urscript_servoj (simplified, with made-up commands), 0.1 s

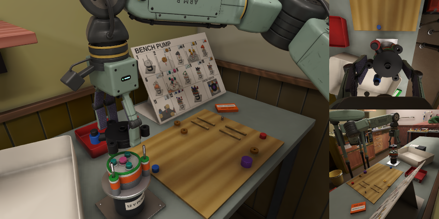R joints 15 113 -78 101 -66 97 -23, 590 300 988, 1 0 -100, -93 -38 -1, 84. Torso joints 610. Base. Camera 200 349 1237, 83 -31 -47, -36 -93 -2
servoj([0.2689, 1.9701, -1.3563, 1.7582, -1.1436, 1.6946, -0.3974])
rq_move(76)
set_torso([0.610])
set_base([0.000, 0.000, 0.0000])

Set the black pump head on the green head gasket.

servoj([0.2557, 1.9615, -1.3672, 1.7774, -1.1466, 1.6729, -0.3625])
rq_move(94)
set_base([0.000, 0.000, -0.0001])
